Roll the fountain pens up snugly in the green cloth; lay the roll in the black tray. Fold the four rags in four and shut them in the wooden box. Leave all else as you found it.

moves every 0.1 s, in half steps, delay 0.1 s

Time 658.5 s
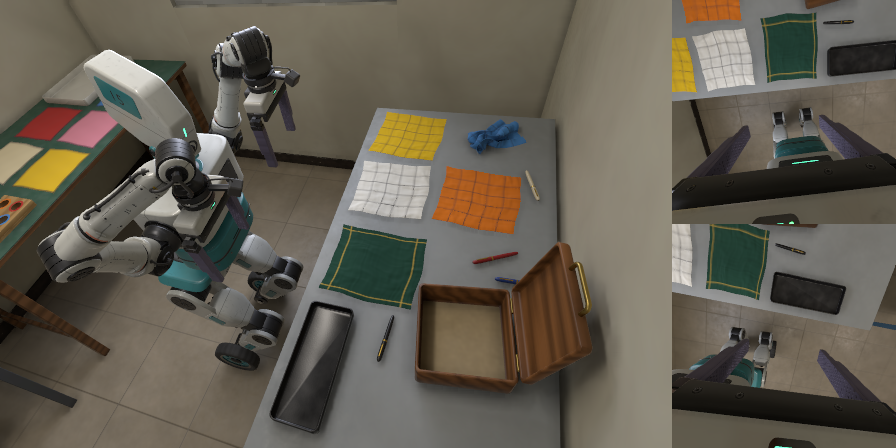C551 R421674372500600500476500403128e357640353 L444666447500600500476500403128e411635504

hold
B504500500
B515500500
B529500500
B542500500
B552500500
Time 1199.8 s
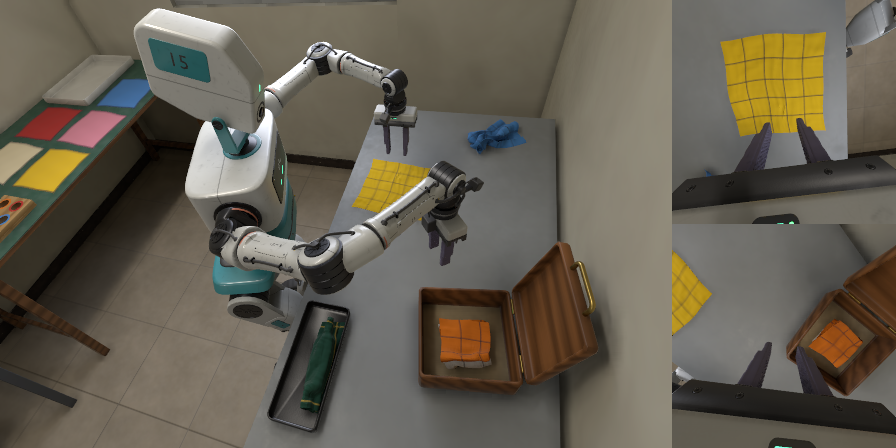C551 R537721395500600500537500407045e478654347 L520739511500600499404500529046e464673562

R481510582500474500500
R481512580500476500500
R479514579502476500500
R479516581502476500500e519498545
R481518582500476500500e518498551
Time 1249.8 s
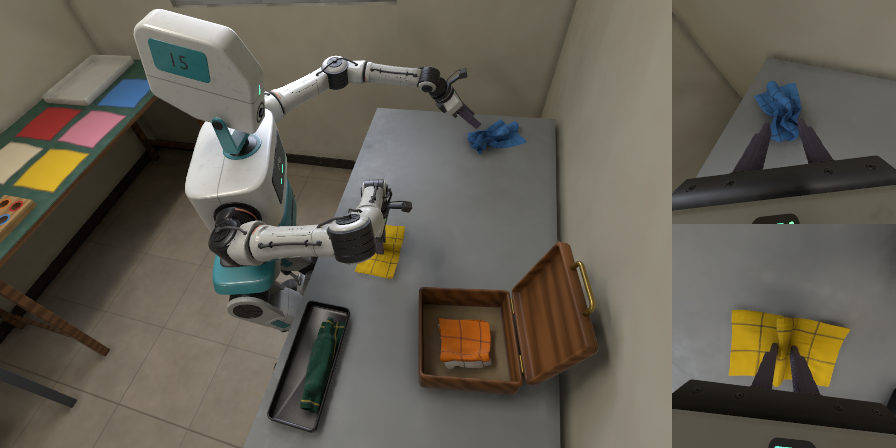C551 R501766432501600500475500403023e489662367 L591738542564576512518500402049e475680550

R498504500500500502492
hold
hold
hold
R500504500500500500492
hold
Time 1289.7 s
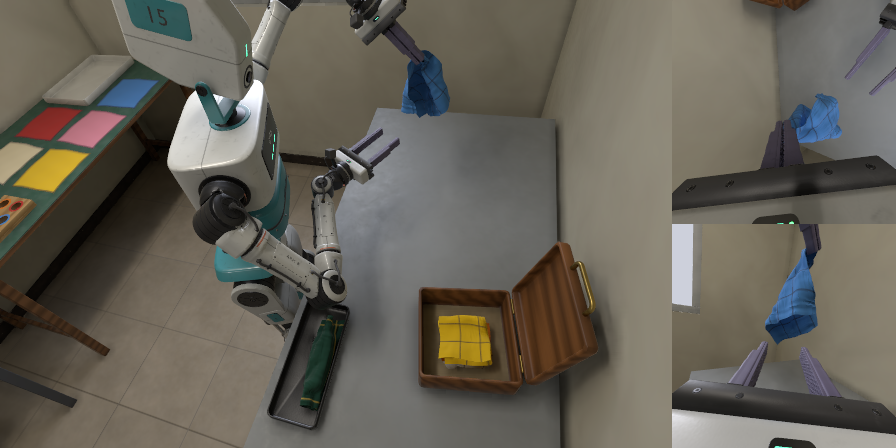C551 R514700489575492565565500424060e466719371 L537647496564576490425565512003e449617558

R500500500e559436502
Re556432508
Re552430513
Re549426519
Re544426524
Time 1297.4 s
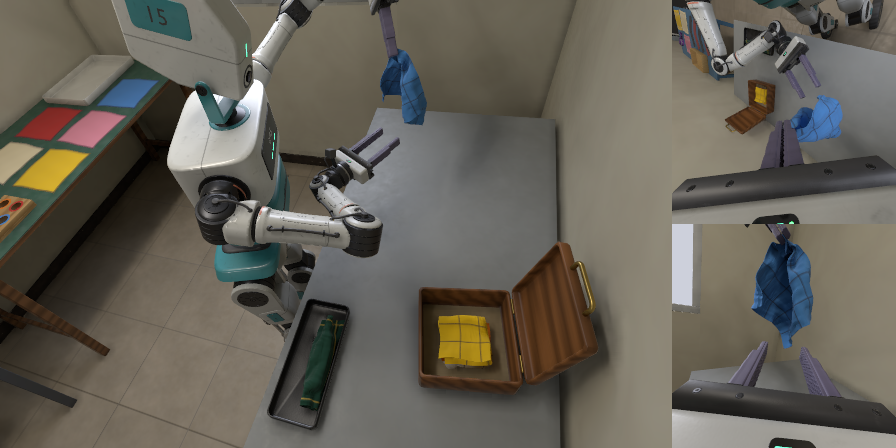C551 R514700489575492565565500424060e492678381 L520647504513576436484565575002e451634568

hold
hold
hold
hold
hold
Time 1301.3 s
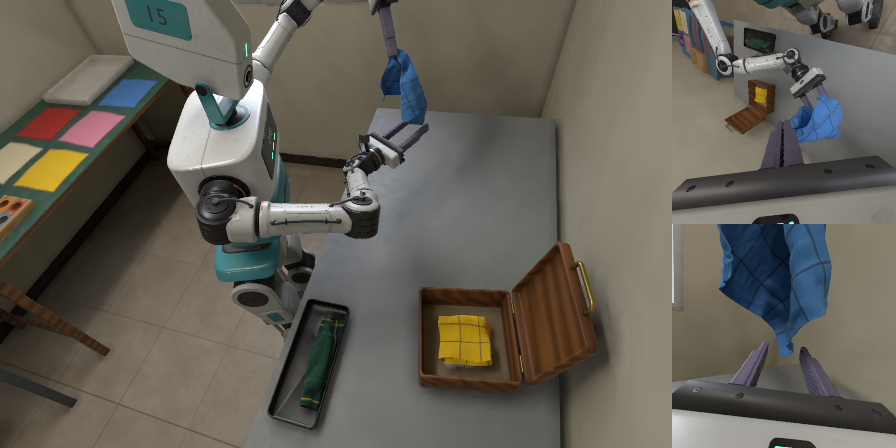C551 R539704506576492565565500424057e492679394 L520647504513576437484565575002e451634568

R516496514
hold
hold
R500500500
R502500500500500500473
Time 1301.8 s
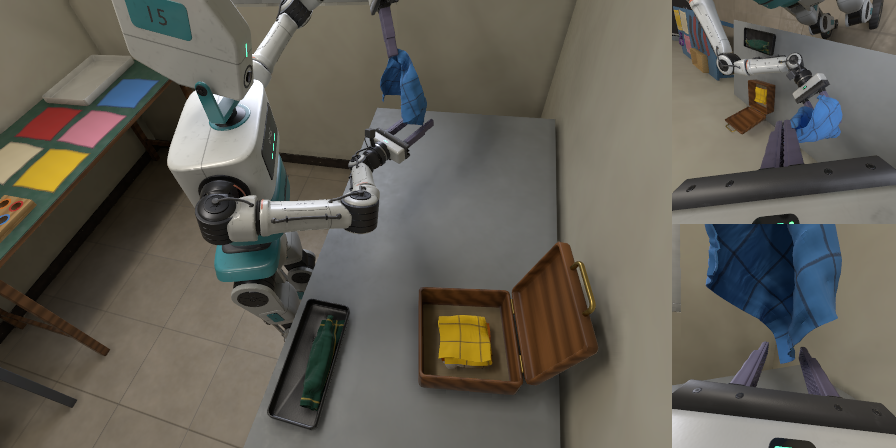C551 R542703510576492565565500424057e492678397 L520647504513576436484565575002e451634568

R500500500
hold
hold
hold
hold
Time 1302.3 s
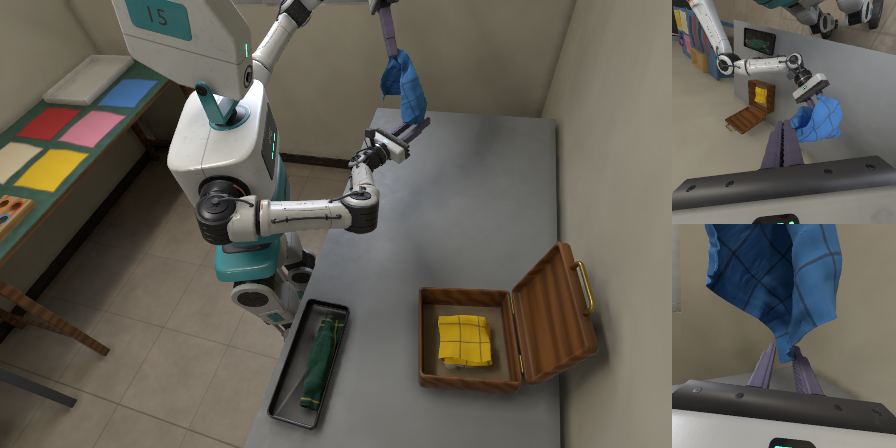C551 R542703510576492565565500424030e492678397 L520647504513576436484565575002e451634568

R500500500500500500482
hold
hold
hold
R500500500500500500494
R500500500500500500494
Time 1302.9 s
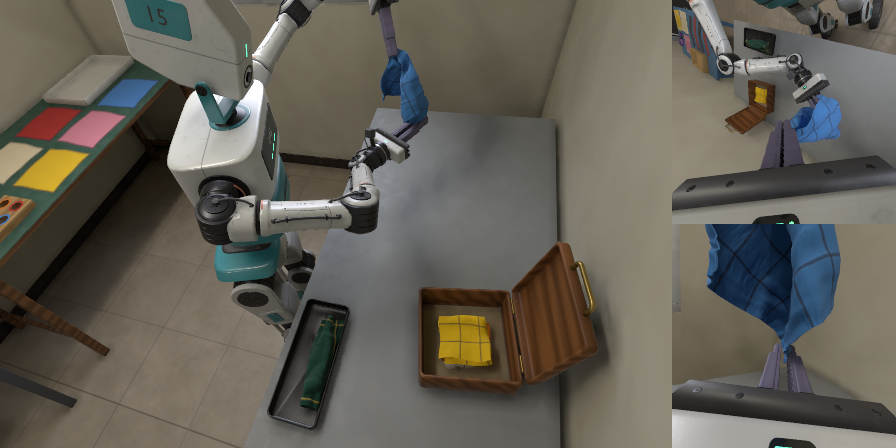C551 R542703510576492565565500424012e492678397 L520647504513576436484565575002e451634568

hold
hold
hold
hold
hold
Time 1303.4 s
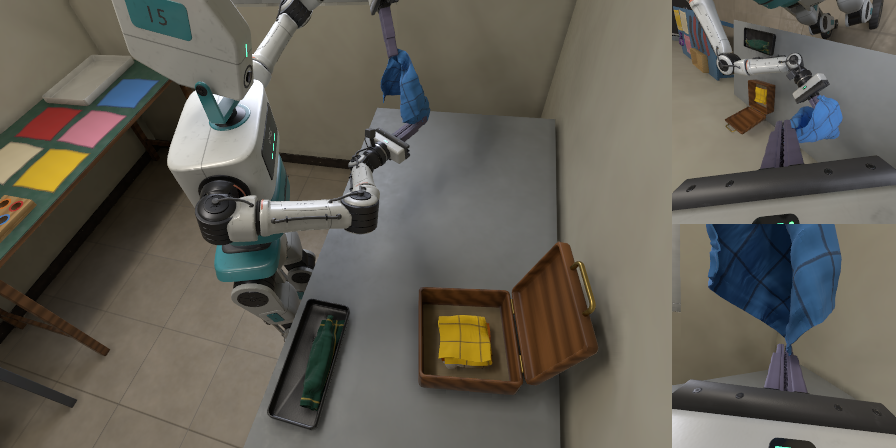C551 R542703510576492565565500424002e492678397 L520647504513576436484565575002e451634568

hold
hold
hold
hold
hold
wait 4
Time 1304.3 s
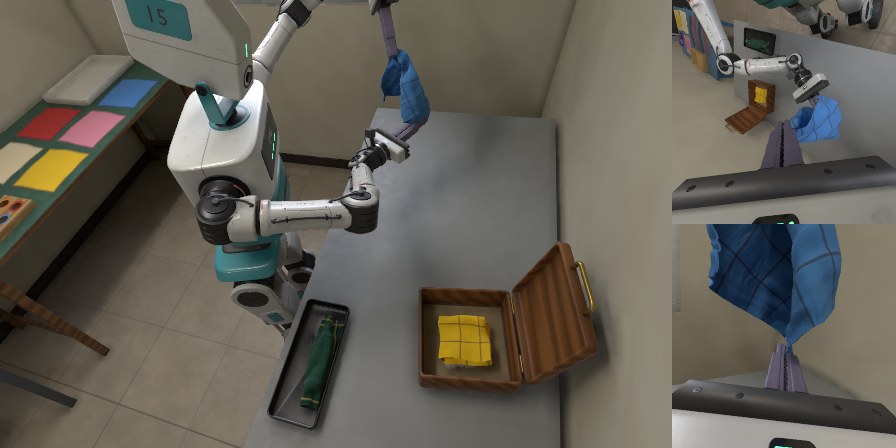C551 R542703510576492565565500424002e492678397 L520647504513576436484565575002e451634568

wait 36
R499498496498500500500 L502500502
R498498491 L503502505
R496496489498500502500 L505502505500500502500
R494496489496500501500 L505502507499498504500
R495494485494500501500 L506502509499498506500
R495494483493498503500 L508502510499496506500
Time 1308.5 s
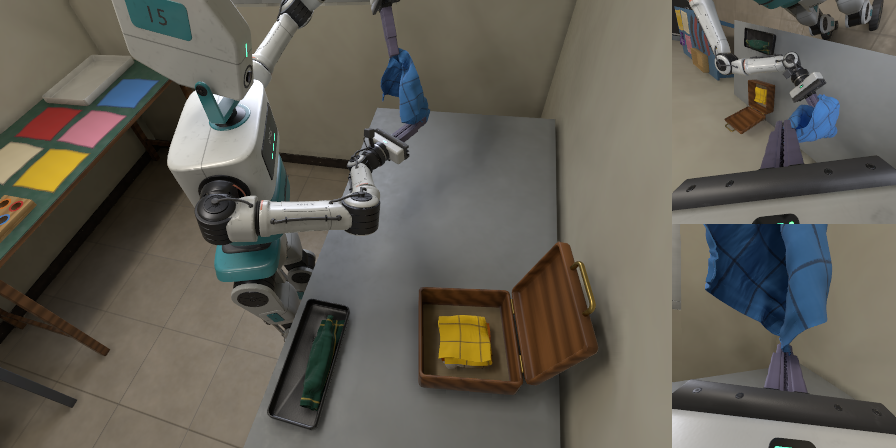C551 R541703507576494565565499424002e492677395 L521647505512576436483565574002e451634567

R494494482493498503500 L510502510501496504500
R492492480494500501500e505476478 L510502512501496504500
R490492478491500502500e505472477 L509502514499496506500
R491492474489498502500e505468477 L511504515498496508500
R489492473489498502500 L513506515498496508500
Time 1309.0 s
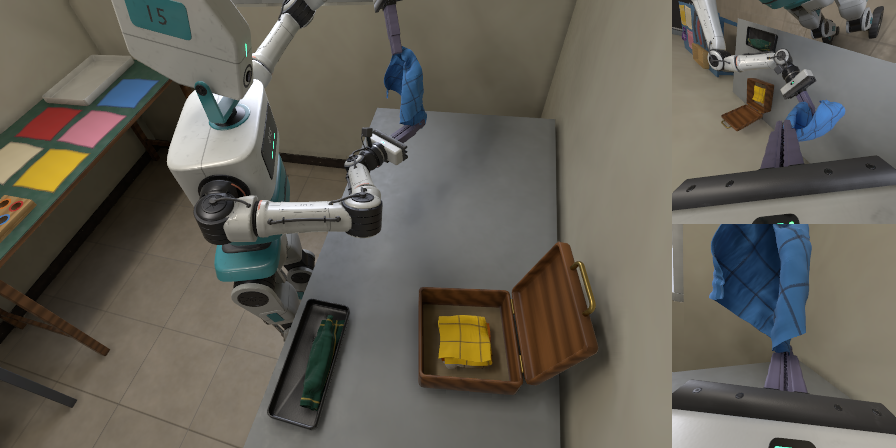C551 R540701502575500566566495425002e494671389 L523647509510576436477564573002e453634566

R492488472489500502500 L513506515498494508500
R490486471489500502500 L511506517498494508500
R488486469487498503500 L511506517500494510500
R490488469487498503500 L513508515499494512500
R490486469487498503500e496456471 L514510511498492512500
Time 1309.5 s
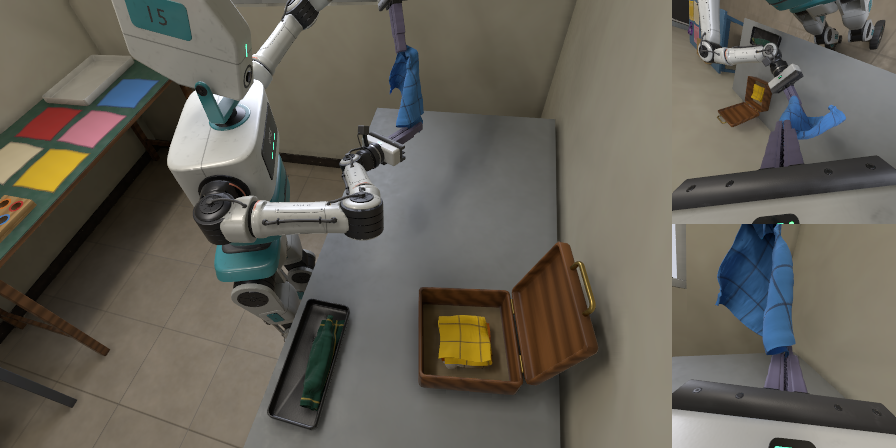C551 R537698494574509566567488427002e495662380 L526649513507576435468563570002e456634564

R490486471485498503500e494448478 L512510511498492510500
R492484472485498503500e492446480 L510510510500492510500
R492484472487498503500 L509510506499494512500
R494484472485498503500 L507512504498494512500
R493484474485500503500 L507514504498492512500
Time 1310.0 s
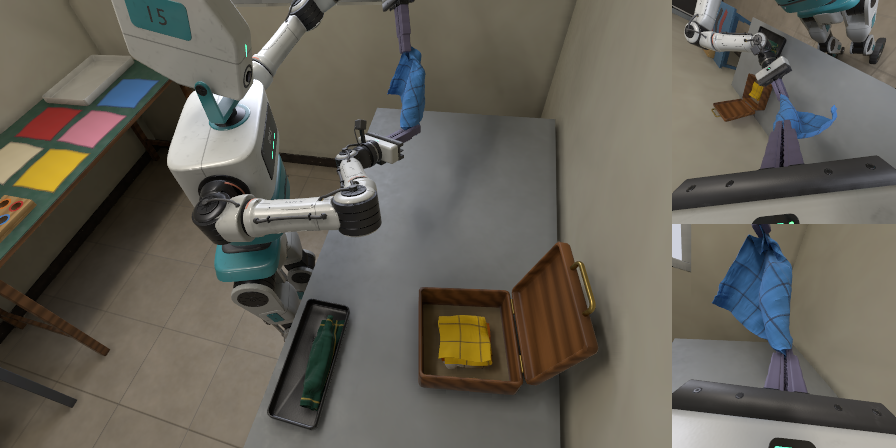C551 R534693485573519566569480430002e493649373 L529652516503575434456560567002e460634560

R492482478485498503500 L505514503498492512500
R492482478485498505500 L505516503498492512500
R495482476487498505500 L505516503498492512500
R494482478487498503495 L505518503498494512500e506500493
R494482478485500503500 L505518503499492512500
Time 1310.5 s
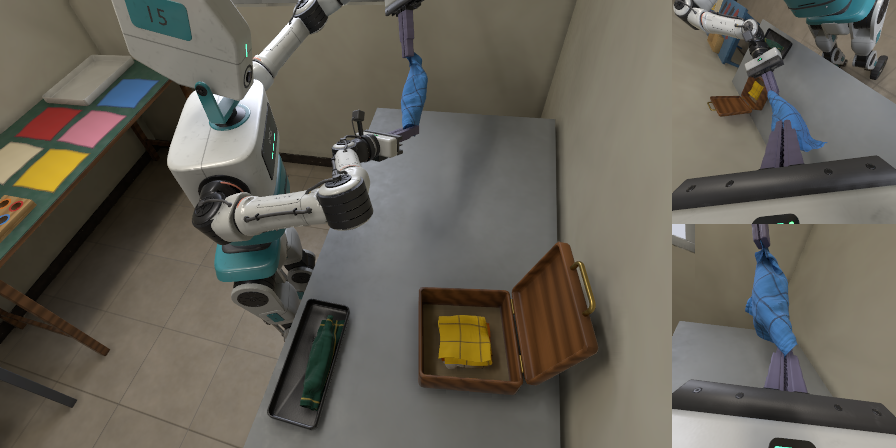C551 R532689479571531564571473435002e488635368 L531656517499573432445557562002e463636559

R492482478485500503500 L504518501500492510500
R494480478485498503500e468440495 L504520501498492510500
R496480481485498503500e467442499 L504522501498492512500
R496482481485498503500 L503520503498494512500
R494482480485498503500 L504520501498494512500
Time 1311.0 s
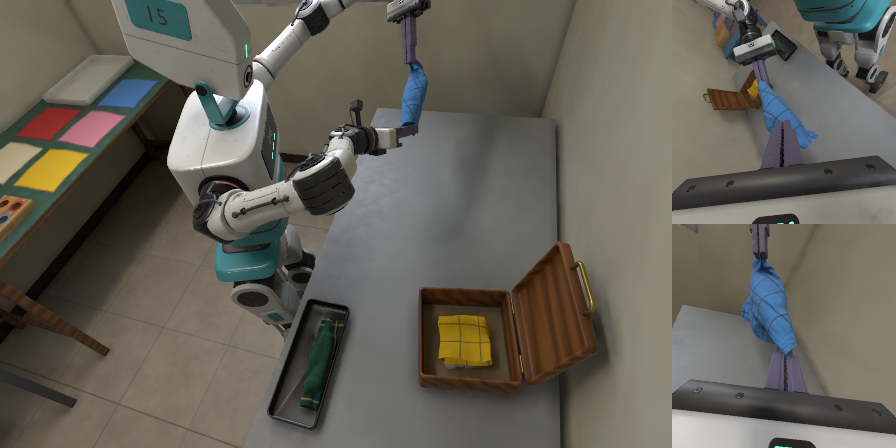C551 R531683473569541560572466440002e481621366 L532661517496572430435551556002e464638558

R494480480485498505500 L504520499499492512500
R495480483485498505500 L504520501499492512500
R495480483485498503500 L504518501498492512500
R495482483483500503500 L504518499498492512500
R495480483483498503500e459458512 L503516497498494510500
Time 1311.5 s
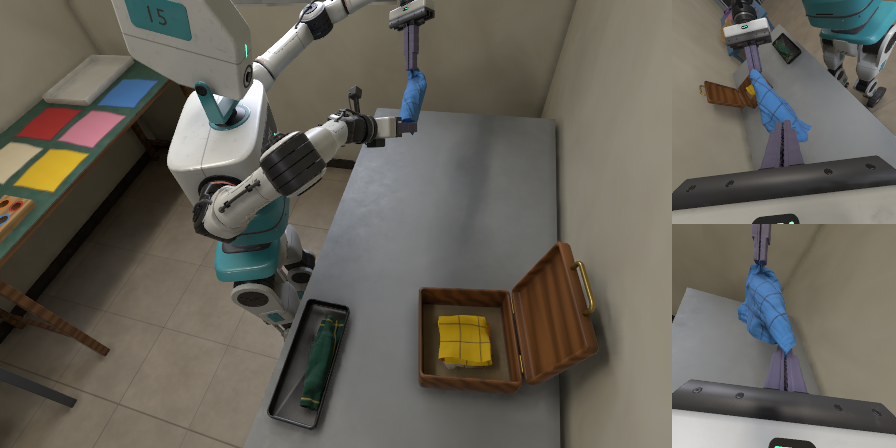C551 R530678467566551554574460446002e471607366 L533667517493569428426545551002e466640557

R495478483485498503500e462466506 L501516496498494510500
R495478483487498503500e464470507 L503516495499492512500
R497480483485500503500e466474507 L503516495499492512500
R497480485485498503500e472480504 L502516492498492512500
R497478485485498503500e480486500 L501516488498492512500
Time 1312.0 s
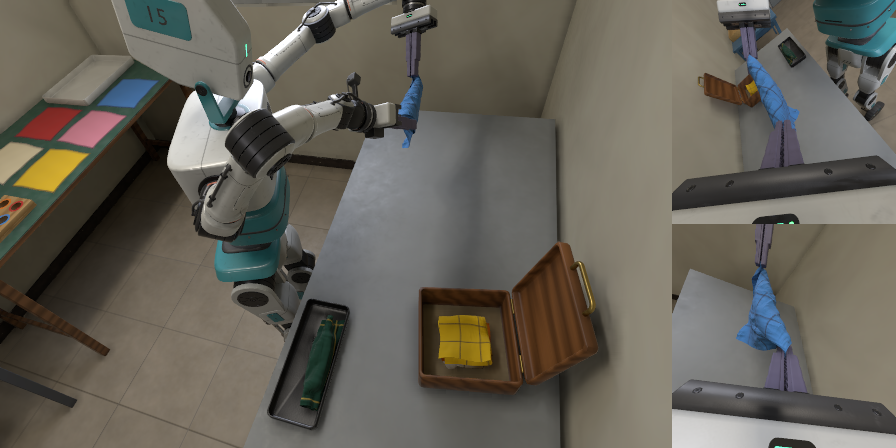C551 R529672463565560547576455453002e460598369 L534671516490567427419537545002e468643556

R495478485485498503500e487492495 L501516486498492512500
R495480487485498503500e494500491 L501516486498494512500
R495478487485498503500e500504490 L499516485498494512500
R497478487485498505500e504506489 L499516484498492512500
R497480487487498505500e506506491 L497514483498492510500
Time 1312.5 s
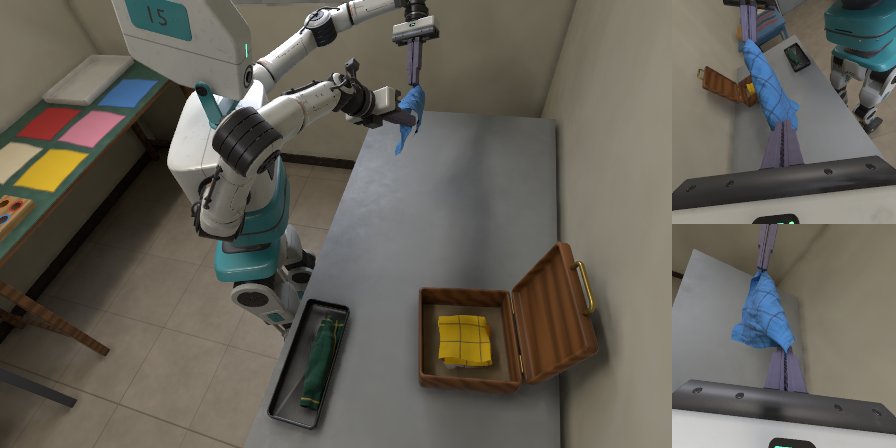C551 R527666459562568539578451462002e457596367 L534676512488564424412529538002e469646556

R497480487487498503500e503502497 L497514483500494510500
R497480487487498501500e500498500 L499514484500494510500
R496482489487500501500 L499514484498494510500
R498482489489500502500 L497512483498494510500
R498484491489498502500 L499510485498494508500
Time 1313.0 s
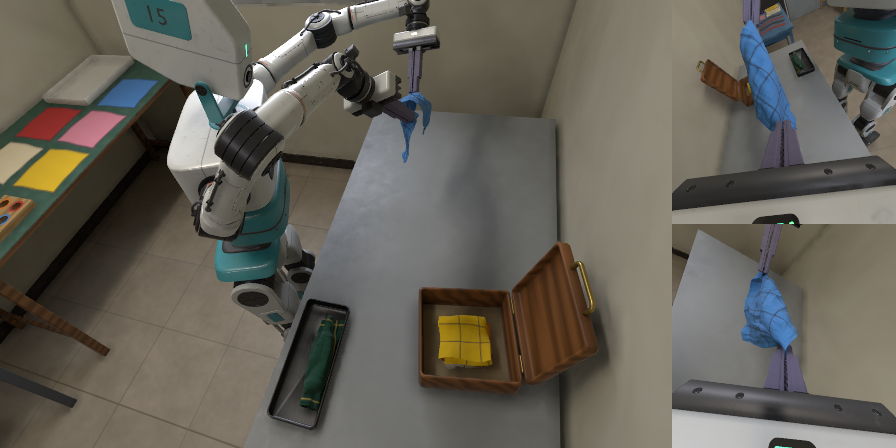C551 R527661455559574531580449469002e458597366 L534680507486562422408521532002e468648557

R498484491489498502500 L499510485498494508500e499514504
R497486493491500502500 L499508487498496508500e502518500
R497486495493500503500 L498508489499496506500e502510502
R499488496493498503500 L498508489499496506500e497506503
R499490496494498501500 L498506489501496506500e502508500
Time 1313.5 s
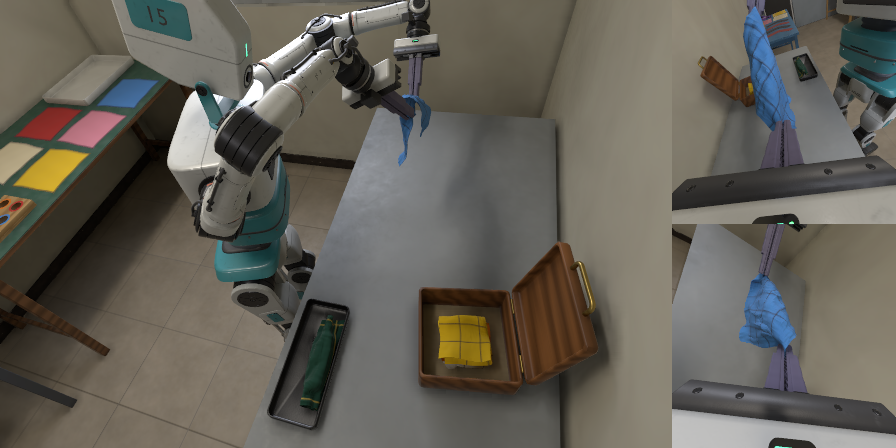C551 R526657453557578525582448474002e457596368 L533682504486559421405514528002e468651558

R499490496494500501500 L500506490e500512500
R499492496494500501500 L500506492499498504500
R501492496 L499504496
R500494498498498500500 L499502496500498502500
hold
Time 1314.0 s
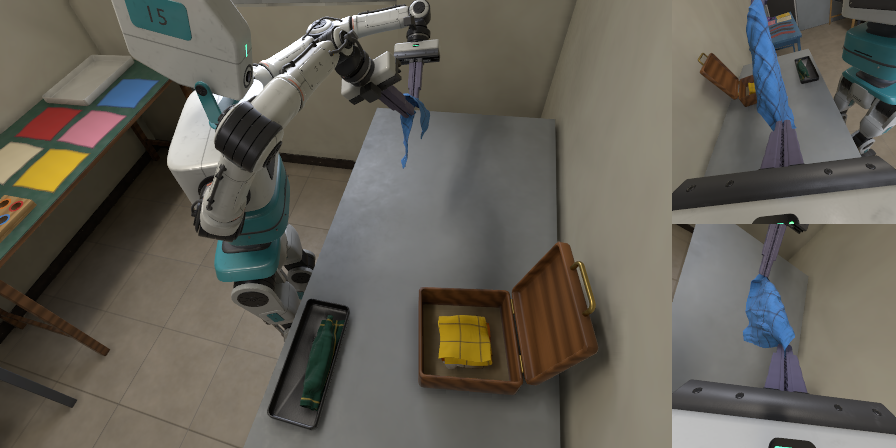C551 R526654452557580521582448478002e457596369 L533684501485558420404511525002e468653558

hold
hold
hold
hold
hold
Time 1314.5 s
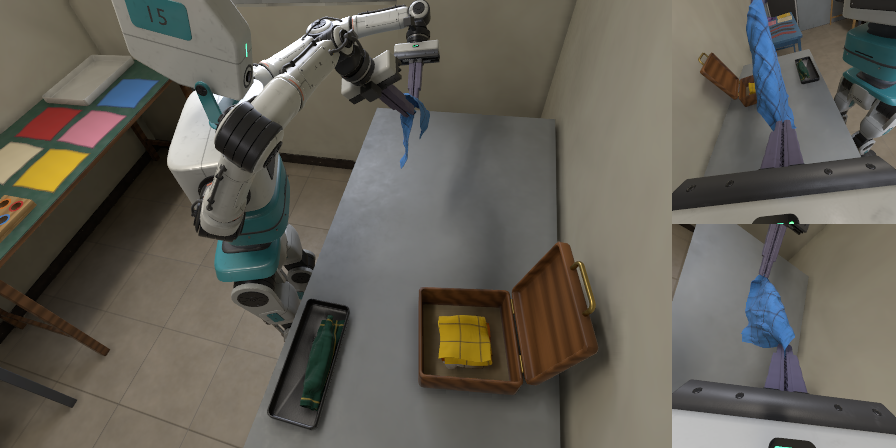C551 R526654452557580521582447478002e457596369 L533684501485558420404510525002e468653558

hold
hold
hold
hold
L500502500500500500518
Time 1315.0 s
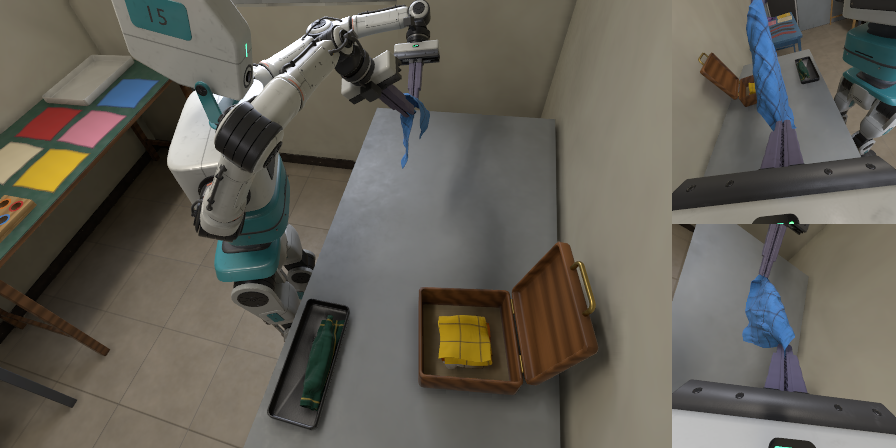C551 R526654452557580521582447478002e457596369 L533684501485558420404510525002e468653558

hold
hold
hold
hold
hold
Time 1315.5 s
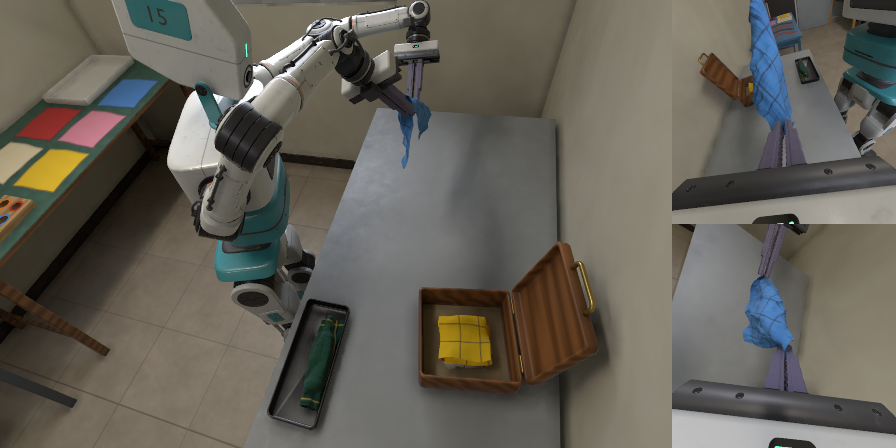C551 R526654452557580521582447478002e457596369 L533684501485558420404510525017e468653558

L500498500500500500525
L501496504
L502492511500500500529
L503490513
L503488513500500500524
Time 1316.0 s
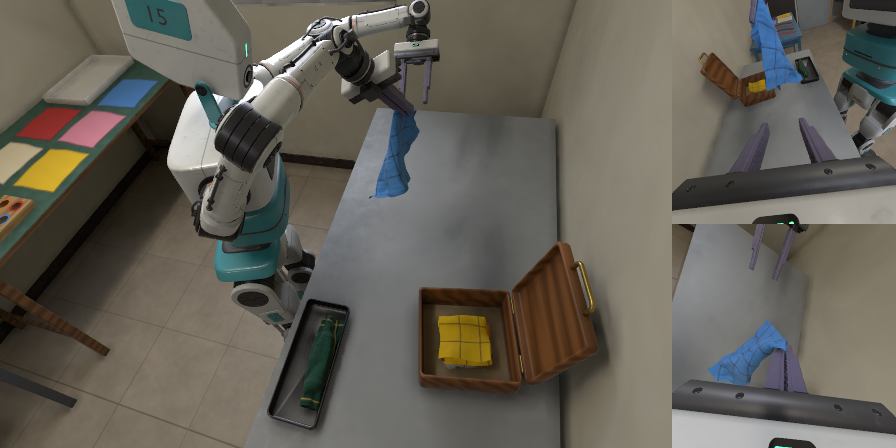C551 R526654452557580521582447478002e457596369 L533683502485558420404510525066e468653558

L503490513
L501492513500500500510
L502492511
L503494507
hold
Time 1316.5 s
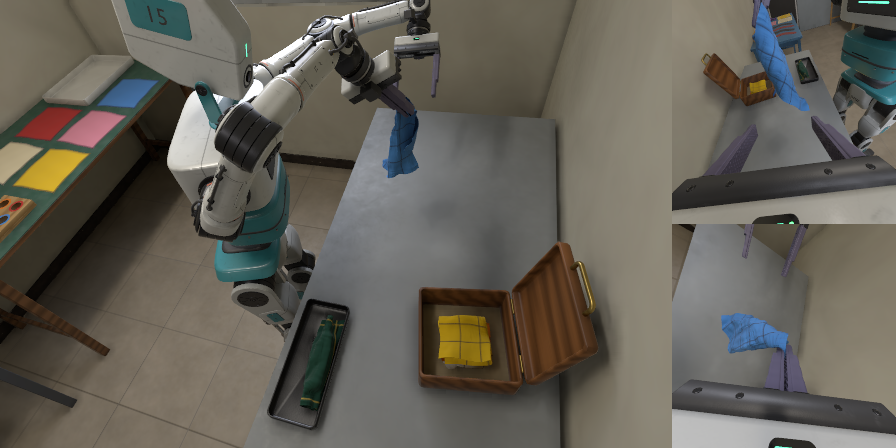C551 R526654452557580521582447478002e457596369 L534681505485558420404510525100e469652557

hold
hold
hold
hold
hold
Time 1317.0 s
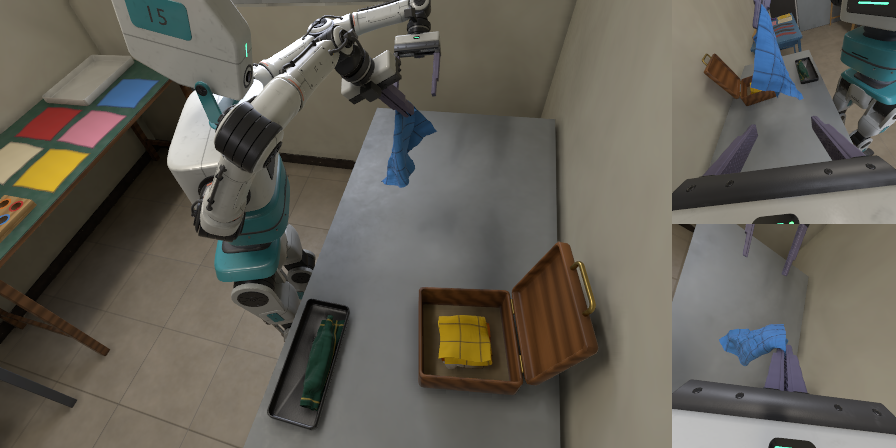C551 R526654452557580521582447478002e457596369 L534680506485558420404510525100e470652557

hold
hold
hold
hold
hold
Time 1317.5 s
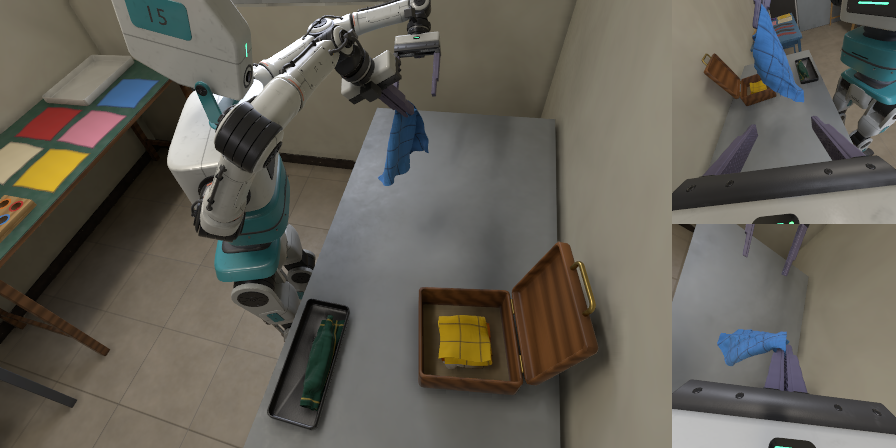C551 R526654452557580521582447478002e457596369 L534680506485558420404510525100e470652557

hold
hold
hold
hold
hold
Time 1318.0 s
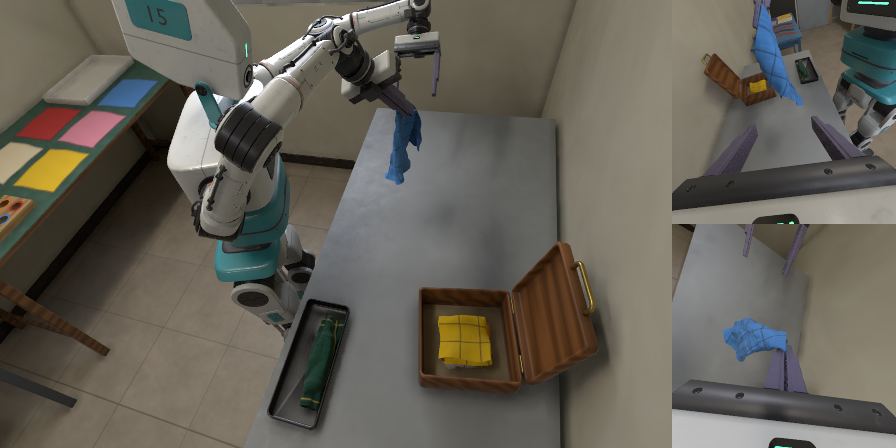C551 R526654452557580521582447478002e457596369 L534680506485558420404510525100e470652557

hold
hold
hold
hold
hold
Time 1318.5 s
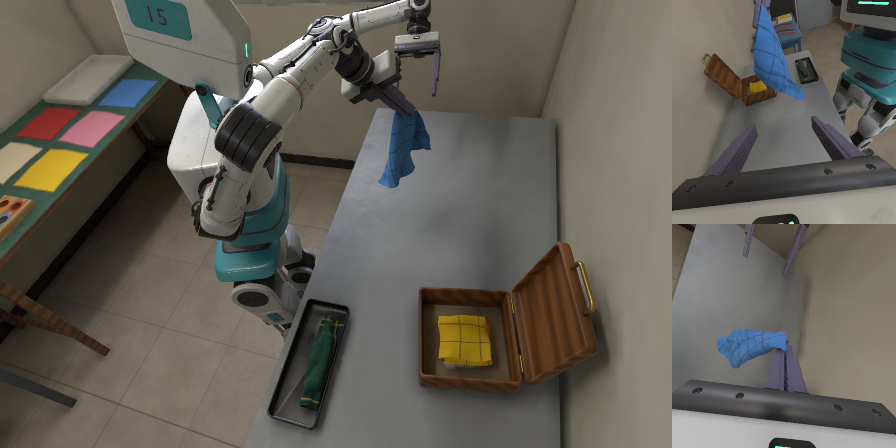C551 R526654452557580521582447478002e457596369 L534680506485558420404510525100e470652557

hold
hold
hold
hold
hold
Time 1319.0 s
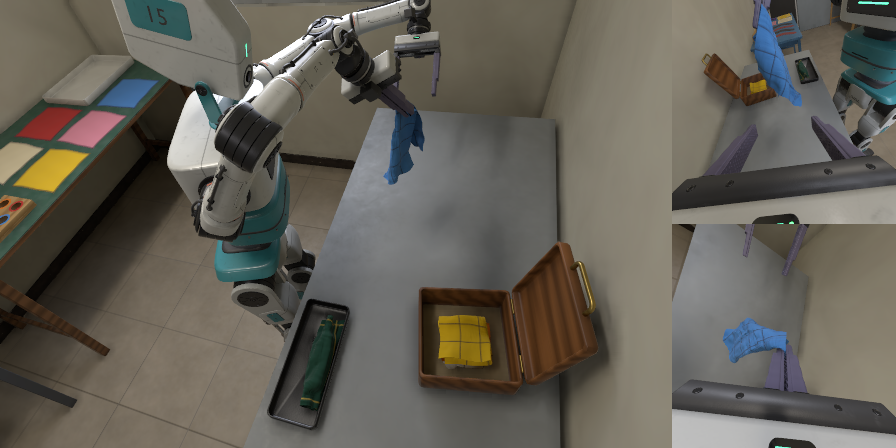C551 R526654452557580521582447478002e457596369 L534680506485558420404510525100e470652557

hold
hold
hold
hold
hold
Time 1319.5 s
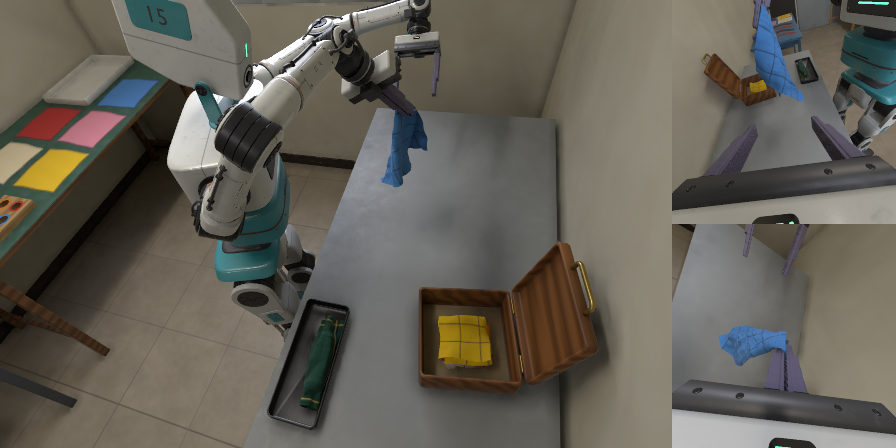C551 R526654452557580521582447478002e457596369 L534680506485558420404510525100e470652557

hold
hold
hold
hold
hold
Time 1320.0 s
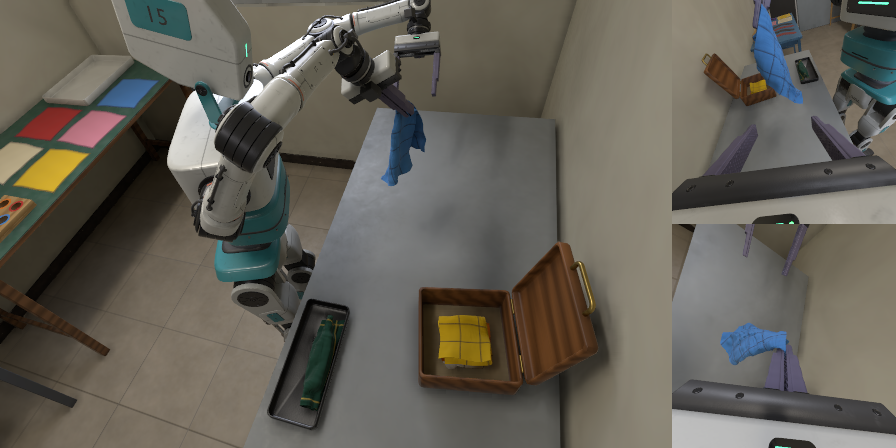C551 R526654452557580521582447478002e457596369 L534680506485558420404510525100e470652557

hold
hold
hold
hold
hold
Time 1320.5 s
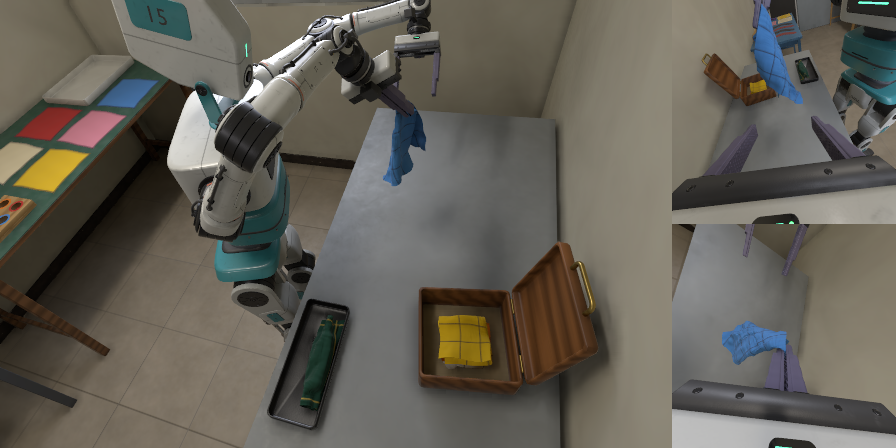C551 R526654452557580521582447478002e457596369 L534680506485558420404510525100e470652557

hold
hold
hold
hold
hold
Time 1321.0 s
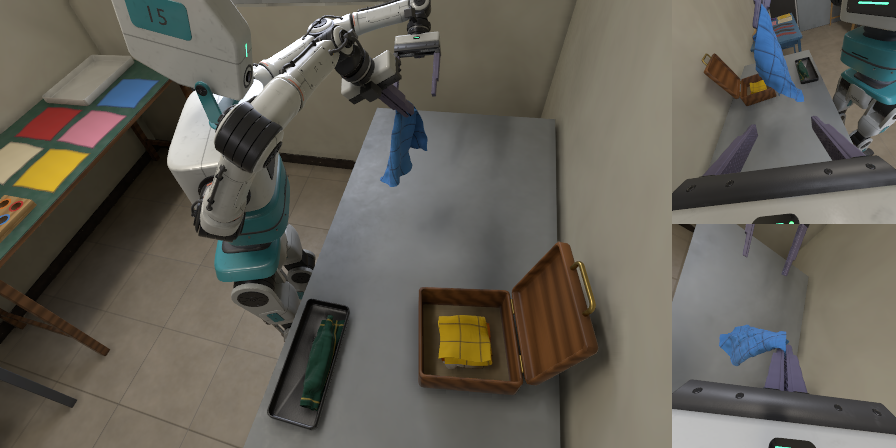C551 R526654452557580521582447478002e457596369 L534680506485558420404510525100e470652557

hold
hold
hold
hold
hold
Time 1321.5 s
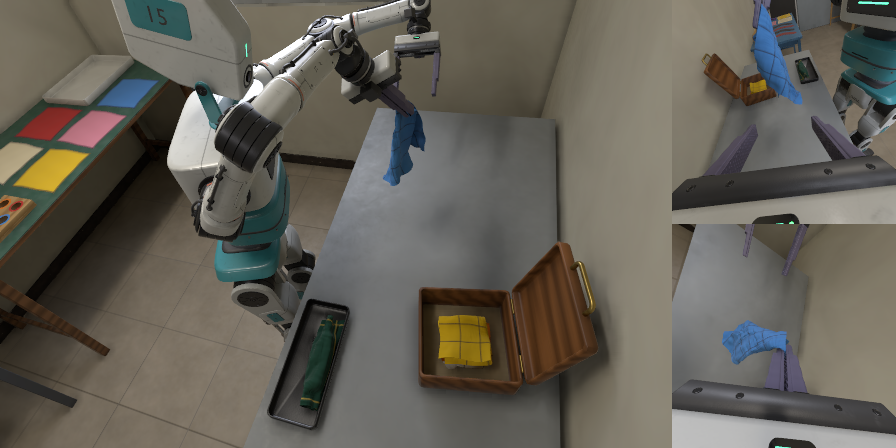C551 R526654452557580521582447478002e457596369 L534680506485558420404510525100e470652557

hold
hold
hold
hold
hold
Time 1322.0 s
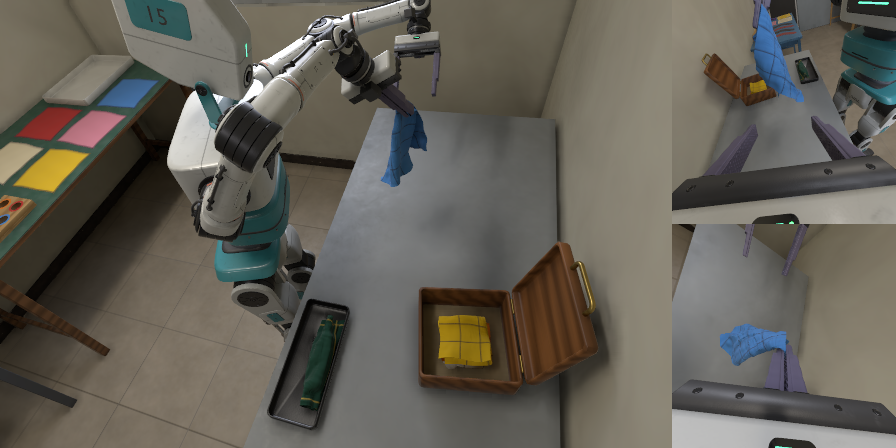C551 R526654452557580521582447478002e457596369 L534680506485558420404510525100e470652557

hold
hold
hold
hold
hold
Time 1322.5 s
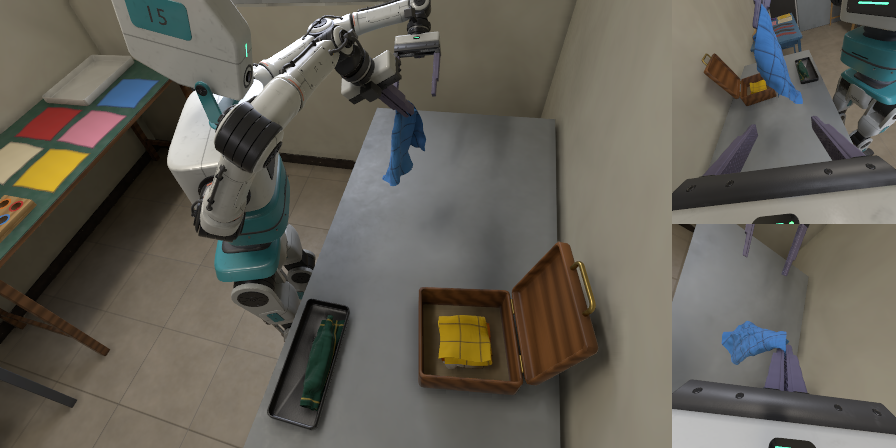C551 R526654452557580521582447478002e457596369 L534680506485558420404510525100e470652557

hold
hold
hold
hold
hold
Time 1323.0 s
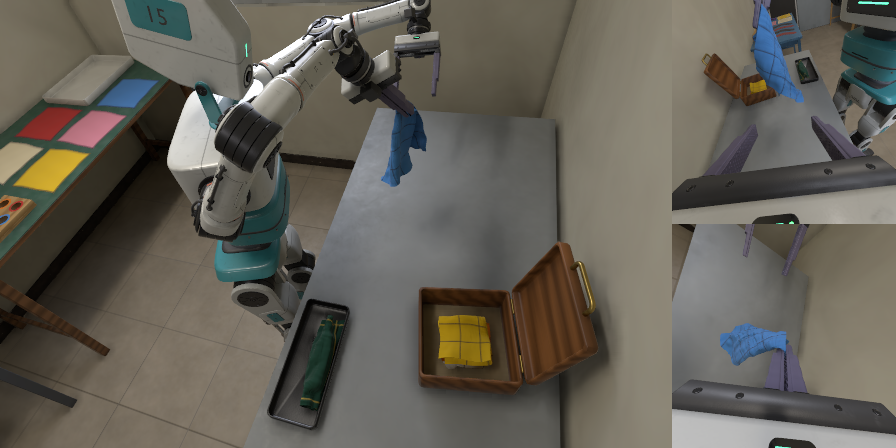C551 R526654452557580521582447478002e457596369 L534680506485558420404510525100e470652557

hold
hold
hold
hold
hold
